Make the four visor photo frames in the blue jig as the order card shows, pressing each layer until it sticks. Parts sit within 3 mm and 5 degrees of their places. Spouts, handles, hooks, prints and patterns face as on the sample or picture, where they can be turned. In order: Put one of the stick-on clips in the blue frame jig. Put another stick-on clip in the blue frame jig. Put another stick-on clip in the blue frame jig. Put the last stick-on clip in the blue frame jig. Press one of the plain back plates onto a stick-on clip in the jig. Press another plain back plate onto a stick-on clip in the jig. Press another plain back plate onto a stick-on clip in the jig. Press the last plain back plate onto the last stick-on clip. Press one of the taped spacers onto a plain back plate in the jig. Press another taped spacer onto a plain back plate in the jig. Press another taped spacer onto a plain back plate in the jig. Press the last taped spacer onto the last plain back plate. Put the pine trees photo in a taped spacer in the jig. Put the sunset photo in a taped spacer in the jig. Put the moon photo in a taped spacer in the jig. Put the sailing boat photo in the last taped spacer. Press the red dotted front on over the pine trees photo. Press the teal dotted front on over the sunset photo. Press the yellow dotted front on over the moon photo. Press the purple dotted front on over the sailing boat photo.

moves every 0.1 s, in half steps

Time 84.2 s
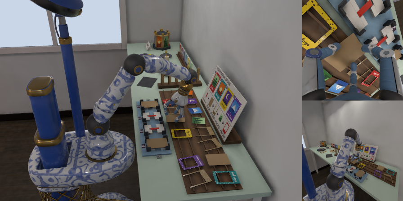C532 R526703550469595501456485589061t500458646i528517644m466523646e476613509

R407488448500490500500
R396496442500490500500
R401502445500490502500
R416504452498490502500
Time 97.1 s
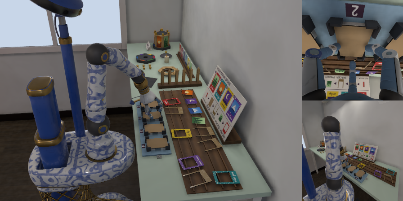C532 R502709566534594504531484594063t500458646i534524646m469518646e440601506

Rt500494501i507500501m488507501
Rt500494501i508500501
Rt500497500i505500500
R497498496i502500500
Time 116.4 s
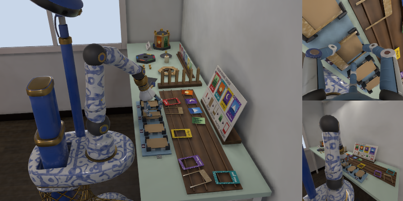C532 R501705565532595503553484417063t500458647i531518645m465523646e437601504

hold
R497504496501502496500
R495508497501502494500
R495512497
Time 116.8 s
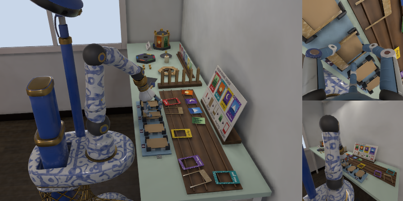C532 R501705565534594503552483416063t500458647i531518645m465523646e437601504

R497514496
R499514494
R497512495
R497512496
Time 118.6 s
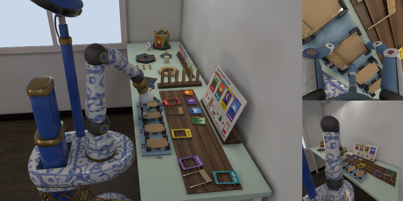C532 R500709565535594503552483416080t500451647i541523647m459524647e438601505

R499482496
R505468497
R516460499
R531466500
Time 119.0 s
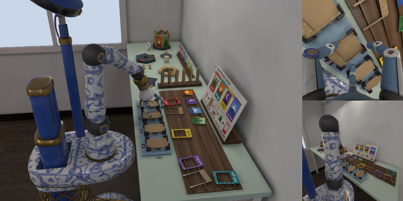C532 R502703565535594503552483416079t500452647i541523647m459524647e436601503

R545478501
R551490501
R551498501
R539500500
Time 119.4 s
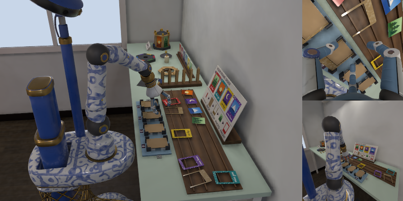C532 R512700566534594503552483416079t500452647i541523647m459524647e441602506

R522500499
R510500498
hold
hold
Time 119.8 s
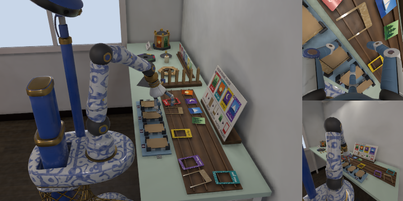C532 R516700566535594503552483416079t500452647i541523647m459524647e443602507

hold
hold
B500506500
B500517500
B500529501
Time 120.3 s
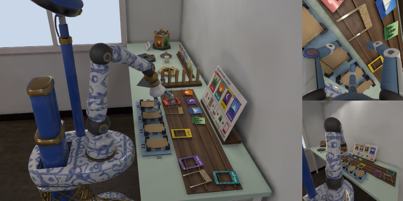C532 R515700568535594503552483416079t500452647i541523647m459524647e443602510

B500538501
R497500496 B500541501
B500540501
B500534501
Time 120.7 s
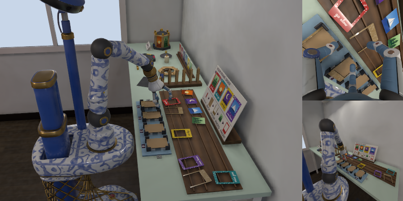C532 R513700585535594503552483416079t500452647i541523647m459524647e441602525

B500525500
B500513500
hold
hold
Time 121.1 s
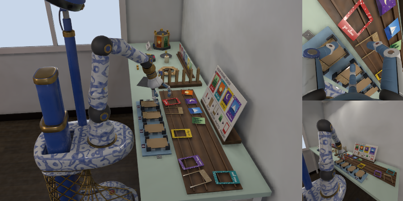C532 R512700591535594503552483416079t500452647i541523647m459524647e440602532

hold
hold
hold
R501502496498492502500t500499500i501501500m499500500
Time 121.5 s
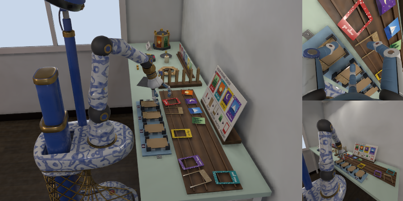C532 R512700591535594503552483416079t500452647i541523647m459524647e440602532

R507502492497480505500t500495500i504503500m496502500
R518502488493462508500
R527500484490444510500t500497500
R535502482484424513500
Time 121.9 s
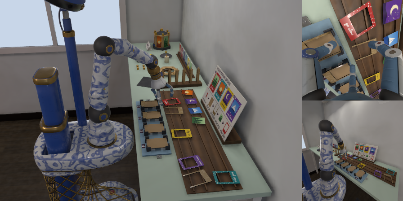C532 R517700589527596506577482438087t500448647i545526647m455526647e442602533

R541504479479410515500
R543504479473404510500
R543504481473402506500
R541504481471402500500
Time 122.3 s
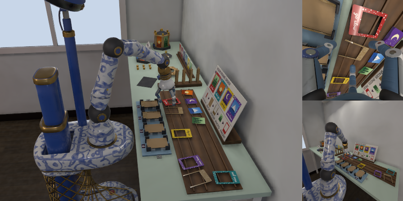C532 R526701586517599502598483504088t500448647i545526647m455526647e452605535

R541506479473402496500
R539506480473404489500
R536506478476406485500
R531506481480416484500
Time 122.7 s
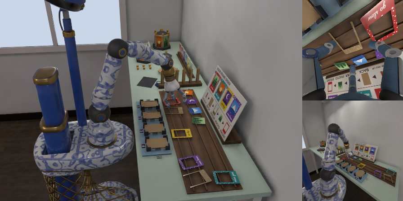C532 R534702582525597498571483568088t500448647i545526647m455526647e457606535

R525508483485430485500
R518514486492452489500
R510518490494470493500
R503516493499486496500
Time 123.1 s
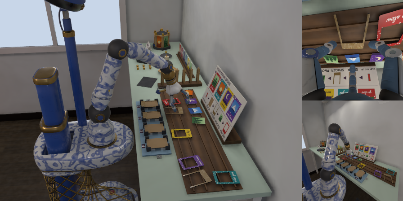C532 R538705580532595500546484588088t500448647i545526647m455526647e458606534

R499512496500496498500
hold
hold
hold
R497504496
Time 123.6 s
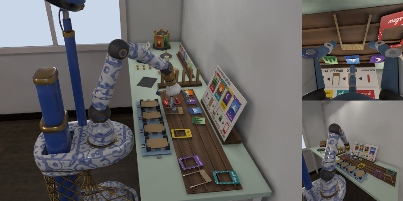C532 R538706580533595500545484588088t500448647i545526647m455526647e458606534

R499510496
R503518495
R505522497
R504520497
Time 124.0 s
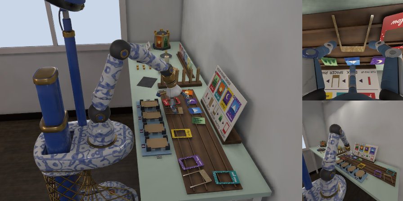C532 R539709580533595500545484588088t500448647i545526647m455526647e460607535

R499512496t500503500i498498500m502499500
R497506496t500508500i493496500m507496500
Rt500512500i490494500m510494500
R499502496t500511500i490494500m510494500
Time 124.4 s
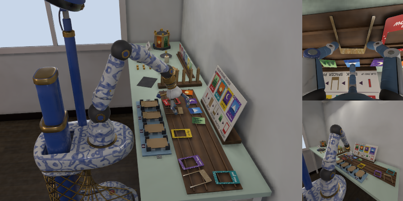C532 R539711580533595500545484588075t500455647i540523647m460523647e461607535

Rt500503499i496497499m504498499
Rt500507498i491494498m508495498
Ri490493498m507496498
R497500496
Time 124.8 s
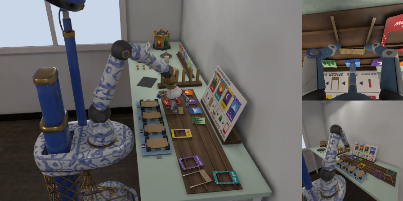C532 R539711580533595500545484588063t500458646i535523646m469518645e461608535

R497492496
R497482495
R496468491502508500500
R492458483500520500500
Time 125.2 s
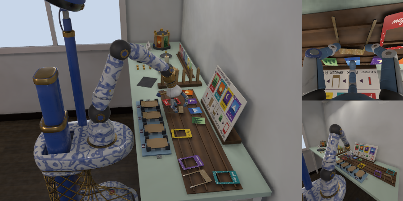C532 R539708580533595500547484587061t500458646i534524646m472516645e459607534

R485464468500538500500
R478476455500556500500
R471490441500574500500
R463498432500586502500
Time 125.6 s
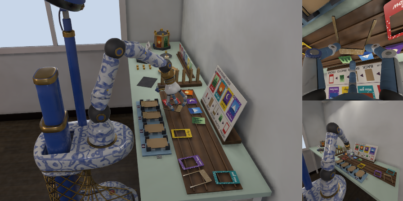C532 R535702571531594488576483563061t500458646i534524646m472516645e454605534

R459502431500592502500
R455500432500594502500
R453502434500596500500
R450502437498596500500
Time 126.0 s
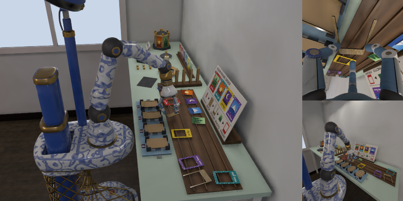C532 R526702557517595473599483502061t500458646i534524646m472516645e451604533

R449502441498596502500
R449500443500596502500
R450500447500596502500
R449502451500594502500
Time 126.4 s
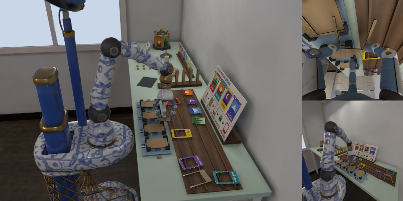C532 R515702546495595469577484438061t500458646i533524646m472516645e450604532

R450502455500594500500
R452500457500594500500
R455500460500594502500
R460502465500592502500
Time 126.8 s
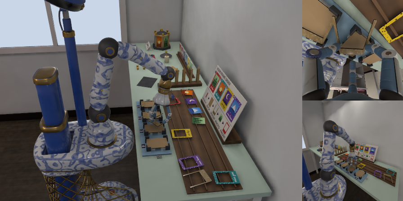C532 R505702538477595480521485403061t500458646i533524646m472516645e448603529

R465502471500582500500
R472504475500566500500
R480508482500546500500
R489514488500528502500
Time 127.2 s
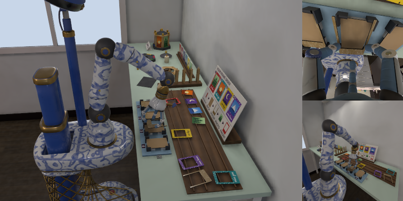C532 R499703533470595493473485405061t500458646i533524646m472516645e445602526

R494514493500514500500
R497510495
R499506496500500500500
hold
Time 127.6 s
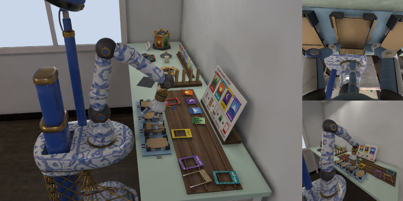C532 R498705533470595495467485407061t500458646i533524646m472516645e446602526

hold
hold
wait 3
R498502498
hold
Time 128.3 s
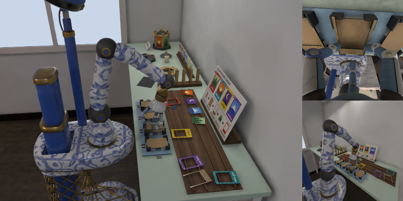C532 R498705533470595495467485407061t500458646i533524646m472516645e446602526

hold
R499502496
hold
R495502495
R486504493501496504500
R484504491
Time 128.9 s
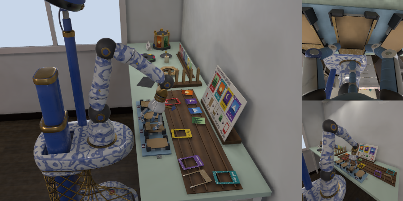C532 R497705533468595495469484406061t500458646i533524646m472516645e446602526

R491506494
R497508496
R499514496
R499518496
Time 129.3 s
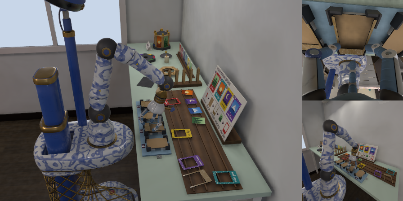C532 R496707532468595495469484406061t500458646i533524646m472516645e447602526

R499516496
R499514496
R499514496
R499512496
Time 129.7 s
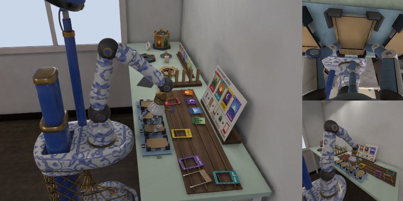C532 R496709533468595495469485406061t500459646i533524646m472516645e448603526

R497514496
R497516496
hold
R497514495
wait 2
R497506495t500505500i495493499m499501500
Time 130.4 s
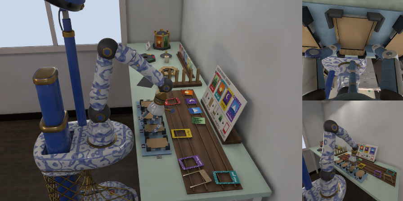C532 R496709533469595495470485406060t500459646i533525646m472516645e448603526

R497500495t500500501i500496500m494503501
Rt500495501i505499501m489506502
Rt500494501i507501501m488507502
Rt500494500i509500501m492505501
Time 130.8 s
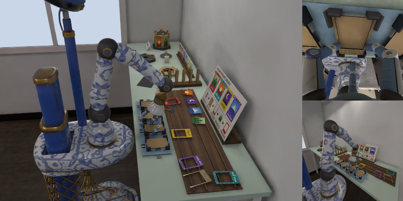C532 R496709532468595495469485406070t500457646i536524647m463521647e448603526

Rt500494500
Rt500494500i503499500
R499500496t500496500
R499494496i499500500
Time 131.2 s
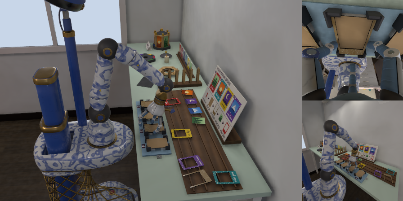C532 R496709532468595495469484406080t500451646i542524647m459524647e448603526

R499486496500498500500t500501500
R504476489500496498500t500502500
R514472477499490496500t500498500i503502500m496502500
R528480457498482492500i504502500
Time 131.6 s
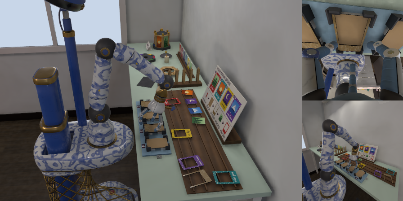C532 R498704530470595493472484405080t500451646i541524647m459524647e445602525

R541490440498474488500
R553498421497466484500m498501500
R562500407496458482500
R568502398498454480500
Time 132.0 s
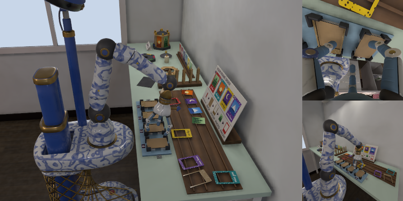C532 R508703516481597486493485401087t500448646i545526647m455526647e447603524

R568502396499454478500
R568502396501454477500
R568502396502454479500
R570502393504454479500
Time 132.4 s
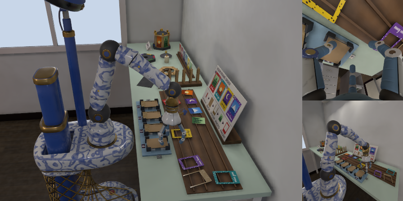C532 R523702495500599484523485404087t500448646i545526647m455526647e452604521

R570502393506454478500
R569502391508454478500
R571504391508454480500
R571504391510454481500
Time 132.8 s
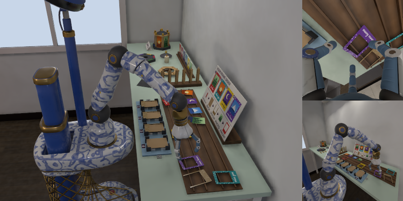C532 R538702474517598493551485416087t500448646i545526647m455526647e463608512

R568504394512456481500
R560506406511460483500
R549508422509468486500
R536514446508478490500
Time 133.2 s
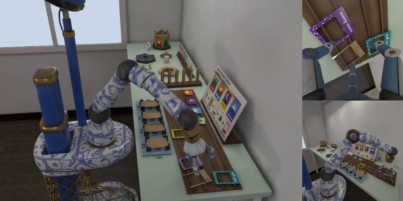C532 R551703455527596507572485432087t500448646i545526647m455526647e473618496

R521520463505486493500
R510520481
R502514491
R500508498
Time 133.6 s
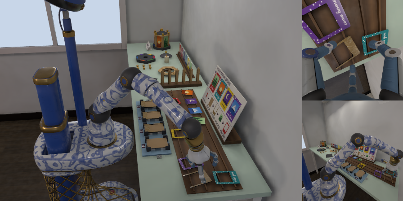C532 R554706451529595510575484436087t500448646i545526647m455526647e476622491

hold
hold
hold
R499506496
